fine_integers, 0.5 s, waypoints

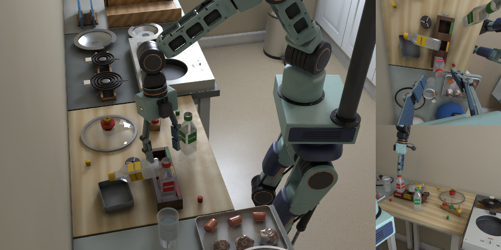R 462 281 1070, -8 13 -99, -80 -60 -1, 76. Base. Camera 378 1264 1972, 1 -77 -64, -100 -1 0
46191,28127,106975,-27376,13620,1917,7576,0,0,0

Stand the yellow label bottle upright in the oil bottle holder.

50562,25239,106986,-29113,8566,3535,7576,0,4,0
